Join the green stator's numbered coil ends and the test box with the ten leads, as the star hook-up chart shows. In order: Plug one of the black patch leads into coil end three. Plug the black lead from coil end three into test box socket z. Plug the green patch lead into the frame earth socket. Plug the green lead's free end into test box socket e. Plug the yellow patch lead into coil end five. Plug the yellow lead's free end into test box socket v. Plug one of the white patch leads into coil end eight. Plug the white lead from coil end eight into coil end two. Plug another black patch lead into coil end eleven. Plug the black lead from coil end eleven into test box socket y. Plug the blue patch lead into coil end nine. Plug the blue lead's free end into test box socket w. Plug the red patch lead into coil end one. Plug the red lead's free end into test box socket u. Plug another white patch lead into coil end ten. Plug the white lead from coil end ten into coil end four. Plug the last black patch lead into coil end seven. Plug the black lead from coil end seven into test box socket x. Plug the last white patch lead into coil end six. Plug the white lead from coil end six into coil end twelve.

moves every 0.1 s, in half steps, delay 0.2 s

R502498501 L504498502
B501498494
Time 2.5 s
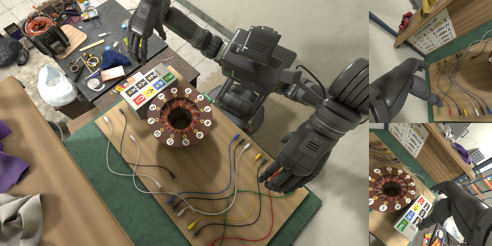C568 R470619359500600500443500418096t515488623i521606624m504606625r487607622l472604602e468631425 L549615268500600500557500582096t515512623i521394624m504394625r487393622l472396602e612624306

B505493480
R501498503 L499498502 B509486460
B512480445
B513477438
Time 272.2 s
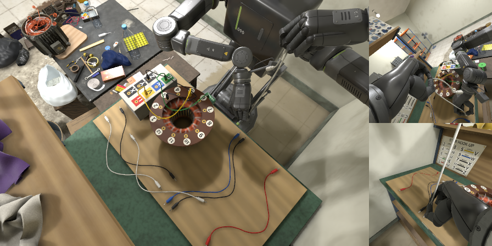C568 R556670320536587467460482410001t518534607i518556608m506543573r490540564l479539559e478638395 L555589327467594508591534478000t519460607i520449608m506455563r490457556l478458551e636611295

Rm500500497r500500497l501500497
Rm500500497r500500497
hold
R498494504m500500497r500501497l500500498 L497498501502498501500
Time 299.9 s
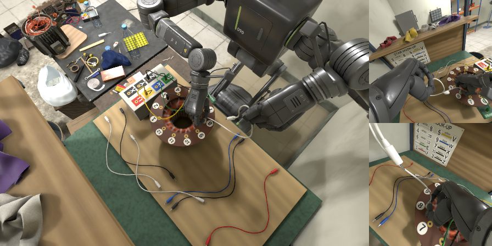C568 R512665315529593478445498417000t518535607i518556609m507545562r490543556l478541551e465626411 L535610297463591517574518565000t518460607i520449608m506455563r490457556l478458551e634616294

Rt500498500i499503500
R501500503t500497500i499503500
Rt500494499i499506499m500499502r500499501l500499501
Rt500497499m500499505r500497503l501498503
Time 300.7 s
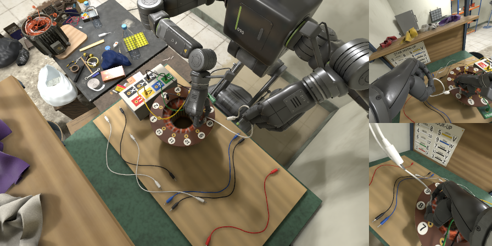C568 R512666315529593478445498417008t518530606i518563609m507544567r490540559l478539554e465626411 L535610297463591517574517565000t518460607i520449608m506455563r490457556l478458551e634616294

R498492504t500498500i500503500r500500502
R488470510t499495500i499505499r500500502
R474446516m500500501r500500502l500500502 L497498505
R458424523t500497500r500500502 L478498516
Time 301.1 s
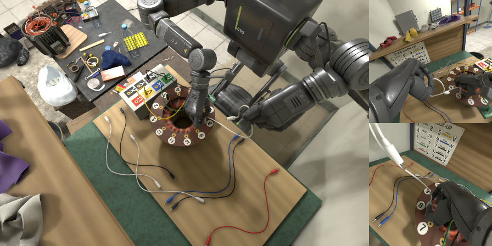C568 R512665315529593478445498417008t518531606i518563608m507544573r490540563l479539557e465626411 L535610297463591517574518565000t518460607i520449608m506455563r490457556l478458551e634617294

R447416528r500500502l500500502 L454498528
R435414534500498500500 L428500539
R427424541500496500500e480468555 L413502545
R420448549500490500500e476484567 L409502549e416476492
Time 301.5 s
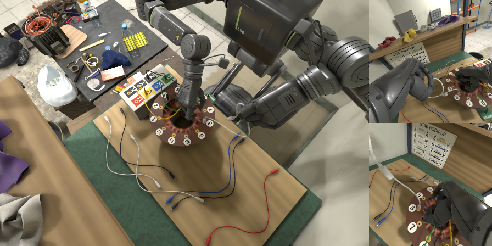C568 R505652319529593478445498417015t517526606i517568607m507544574r490540565l478539559e462620417 L531610299463591517574518565000t518460607i520449608m506455563r490457556l478458551e630615293

R414470556502484501500 L410502550e415472498
R408490563502482501500 L410500550e415472503
R409496565502480501500 L409500549
R409502565502480501500 L409502549
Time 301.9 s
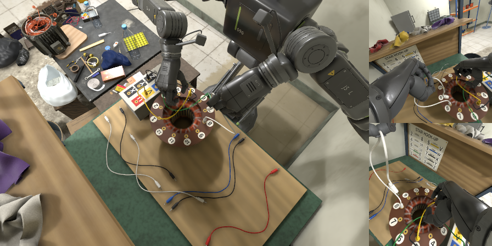C568 R489641328530593481450498413015t517526606i517568607m507544574r490540566l478539560e457617430 L513611308463591517574517565000t518460607i520449608m506455563r490457556l478458551e613610291

R411500562502480501500 L409502549500500500500
R424502555504484502500 L411502548
R444502543502486501500 L416502544
R470500523 L430502538e432488526
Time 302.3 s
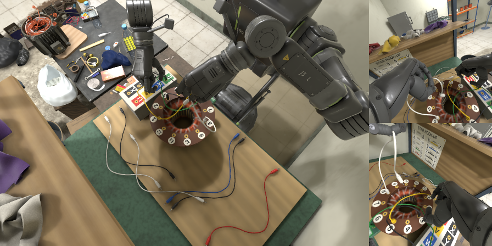C568 R468641342532594487464499407015t517526606i517568607m507544574r490540566l478539560e453623447 L491612319464592518574517565000t518460607i520449608m506455563r490457556l478458551e589605294

L448500529e449486523
R504496500 L474498516
L493496505
hold
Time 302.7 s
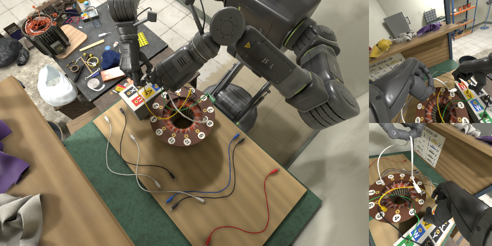C568 R461642347533594489468500405015t517526606i517568607m507544574r490540566l478539560e453624449 L477612326464592517574517565000t518460607i520449608m506455563r490457556l478458551e578603299

hold
hold
hold
R503498499 L504498500
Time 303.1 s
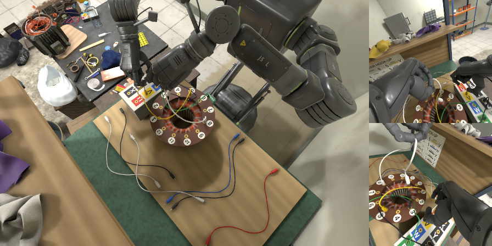C568 R462642347533594489468500405015t517526606i517568607m507544574r490540566l478539560e453624449 L477612326463591517574517565000t518460607i520449608m506455563r490457556l478458551e578603299

R505498498 L505498498
L505498498
hold
hold
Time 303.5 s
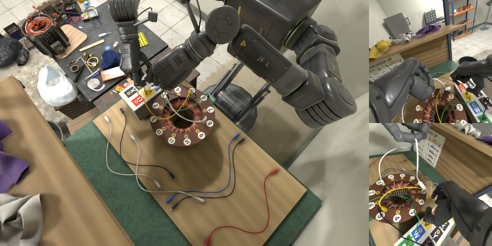C568 R462642346533594489468500405015t517526606i517568607m507544574r490540566l478539560e453624449 L477612326463591517574517565000t518460607i520449608m506455563r490457556l478458551e579603299

hold
hold
hold
hold
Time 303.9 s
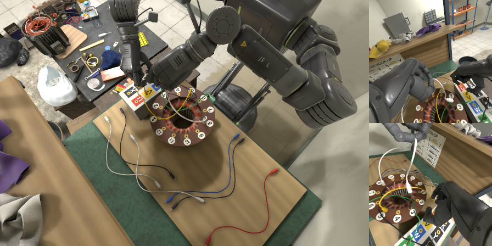C568 R462642346533594489468500405015t517526606i517568607m507544574r490540566l478539560e453624449 L477612326463591517574517565000t518460607i520449608m506455563r490457556l478458551e579603299

hold
hold
hold
hold
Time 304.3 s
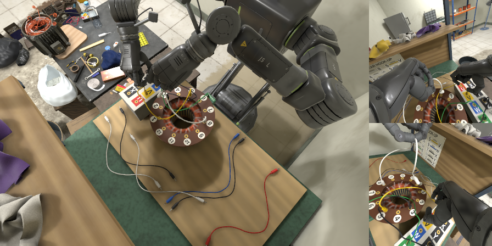C568 R462642346533594489468500405015t517526606i517568607m507544574r490540566l478539560e453624449 L477612326463591517574517565000t518460607i520449608m506455563r490457556l478458551e579603299

hold
hold
hold
hold
